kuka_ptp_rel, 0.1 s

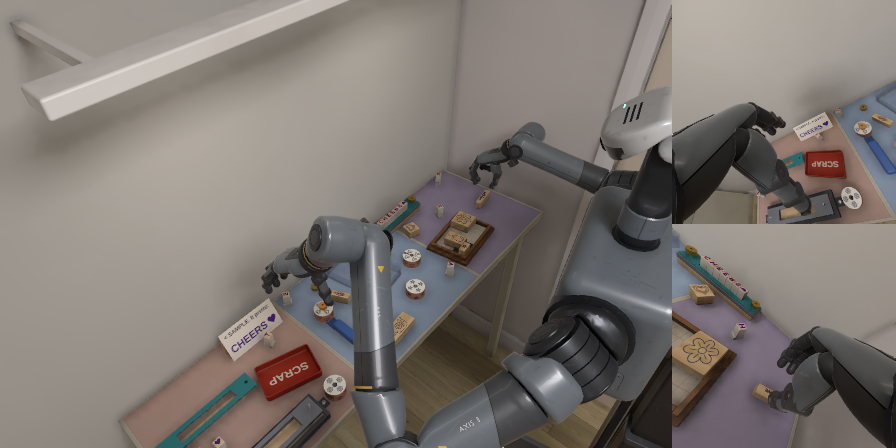R joints -17 52 21 103 56 -61 -1, 456 -578 115, 1 0 -100, 99 -10 1, 36, tips 17 20 124, 26 73 125, 6 73 125, -13 41 67. L joints 36 56 -12 126 52 -101 45, 555 244 362, 0 0 -100, -100 0 0, 96, tips 17 13 122, 29 -106 123, 6 -107 125, -18 -107 121. Torso joints 720. Base. Camera 108 711 1077, 45 -60 -66, -84 -54 -8

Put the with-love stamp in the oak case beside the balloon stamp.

R: PTP_REL {A1 1.76, A2 0.62, A3 -0.72, A4 -3.97, A5 2.09, A6 0.73, A7 -3.58}
R: GRIP(36.5)
